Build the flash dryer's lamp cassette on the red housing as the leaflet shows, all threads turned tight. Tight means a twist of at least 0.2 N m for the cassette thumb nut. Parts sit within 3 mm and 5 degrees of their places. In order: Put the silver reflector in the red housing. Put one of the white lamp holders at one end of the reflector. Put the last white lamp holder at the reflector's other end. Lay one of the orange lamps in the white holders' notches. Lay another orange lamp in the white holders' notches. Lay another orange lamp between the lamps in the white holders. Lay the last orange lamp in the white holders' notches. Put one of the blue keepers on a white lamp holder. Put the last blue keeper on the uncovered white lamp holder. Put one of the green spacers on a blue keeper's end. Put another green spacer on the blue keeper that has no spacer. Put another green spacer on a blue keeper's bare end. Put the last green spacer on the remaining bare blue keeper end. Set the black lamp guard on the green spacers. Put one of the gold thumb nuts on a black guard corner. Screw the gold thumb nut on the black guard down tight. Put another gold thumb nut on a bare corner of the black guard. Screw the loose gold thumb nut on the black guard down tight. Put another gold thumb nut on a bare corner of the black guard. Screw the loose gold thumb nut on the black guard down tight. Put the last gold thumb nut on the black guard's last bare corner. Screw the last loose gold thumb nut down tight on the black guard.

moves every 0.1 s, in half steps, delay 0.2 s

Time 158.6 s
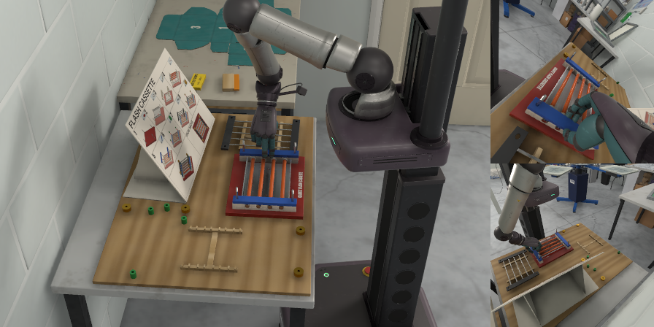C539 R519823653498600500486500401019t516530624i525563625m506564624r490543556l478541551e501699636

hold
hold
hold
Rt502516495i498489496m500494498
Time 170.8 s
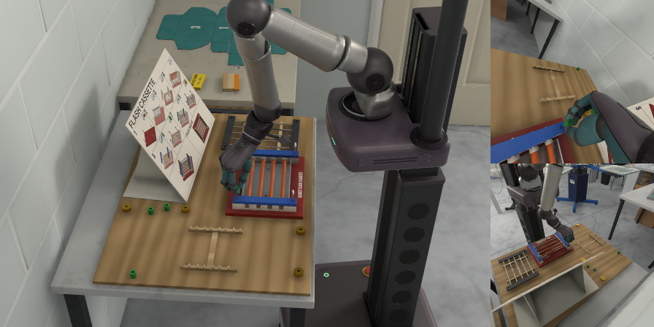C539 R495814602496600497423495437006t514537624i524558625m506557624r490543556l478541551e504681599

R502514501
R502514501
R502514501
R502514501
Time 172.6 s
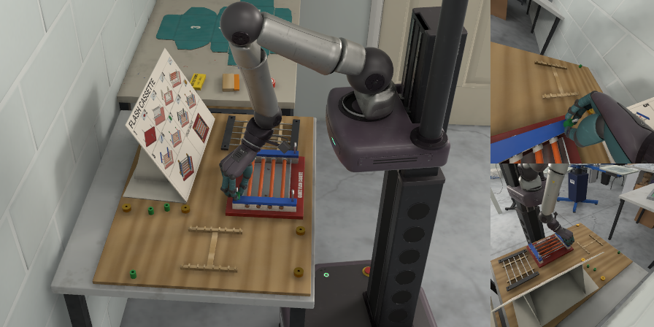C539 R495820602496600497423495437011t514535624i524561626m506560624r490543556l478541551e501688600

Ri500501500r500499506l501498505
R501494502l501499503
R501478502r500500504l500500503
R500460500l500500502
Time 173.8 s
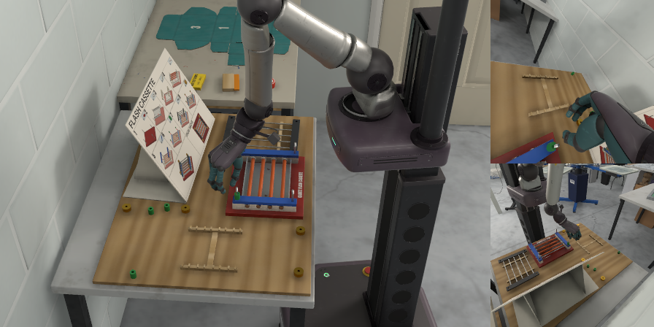C539 R486807594496600497420495440025t515527624i524566625m506567625r490540566l479539559e511672593

R402516409502512499500
R402516409500510500500
R402518409500510500500
R401518411500510500500
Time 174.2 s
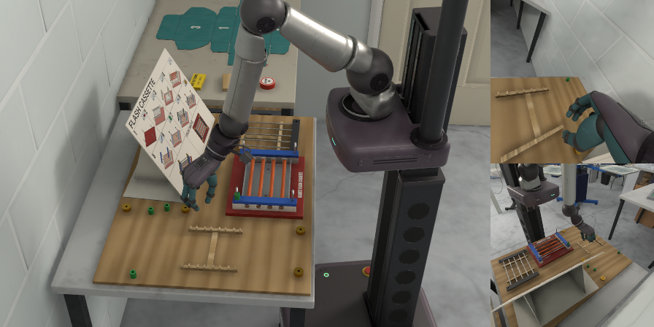C539 R469809579498600499416497445025t515527624i524566625m506567625r490540566l478539560e512674585

R401518411502512499500
R403516411501512498500
R403518411499512498500
R404518415500512500500
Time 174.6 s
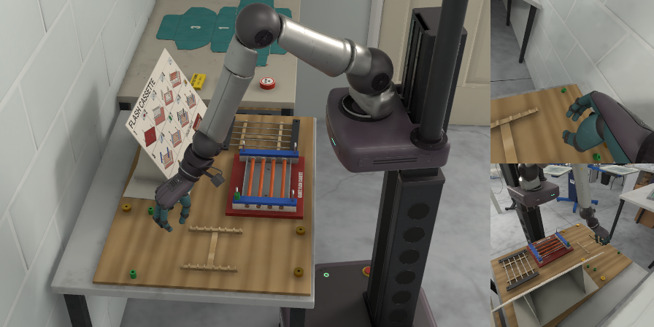C539 R452813563499600499413498450025t515527624i524566625m506567625r490540566l478539560e509680581

R412520421500510500500
R425522432500508500500
R442522450500506500500
R460520468
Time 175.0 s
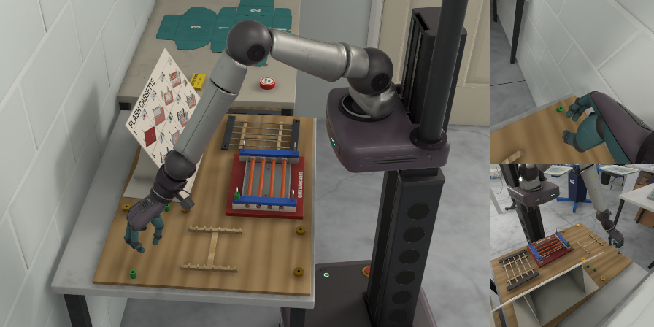C539 R436816548500600500410500456025t515527624i524566625m506567625r490540566l478539560e504690580

R479512483
hold
hold
hold
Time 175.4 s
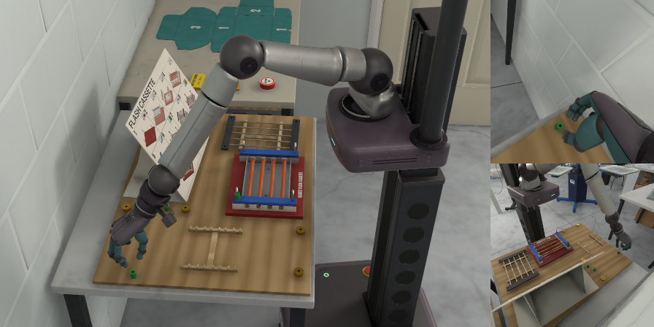C539 R428820541501600500409501458025t515527624i524566625m506567625r490540566l478539560e500699580

R502516499
R502532499501502502500
R502546499
R502546499
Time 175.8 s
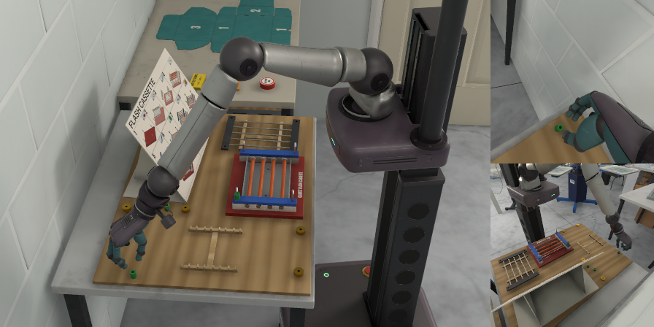C539 R427821541500600500409500458025t515527624i524566625m506567625r490540566l478539560e500699580

R502542501
R501534504
R502522501
R502510501
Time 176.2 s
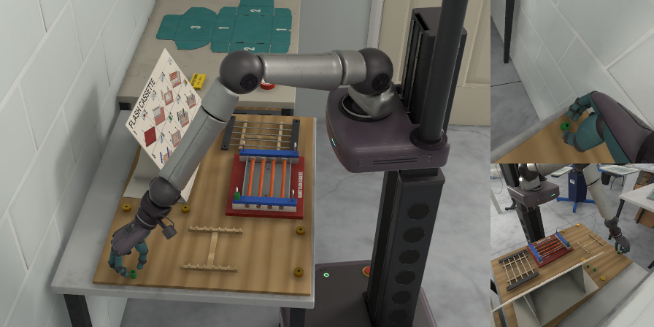C539 R427828541500600500409500459025t515527624i524566625m506567625r490540566l478539560e500706575

hold
hold
hold
hold
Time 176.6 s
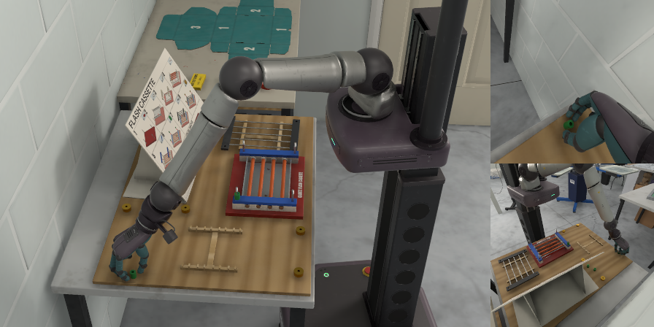C539 R427831541499600500409500459025t515527624i524566625m506567625r490540566l478539560e500708574

hold
R503496503
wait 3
Rt500505500i500495500m500495500
hold
Rt500505500i499494500m500495500
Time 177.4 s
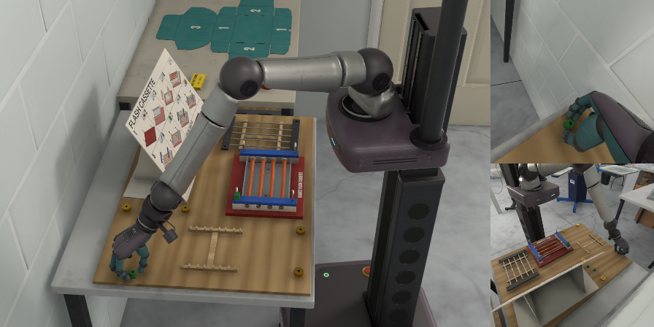C539 R428831541499600500409500459025t515527624i524566625m506567625r490540566l478539560e500708574

Rt500504500i499494500m500495500
Rt500504500i500494500m500495500
Rt500502500i500496500m500495500
Rt500499500i500500499m500495500
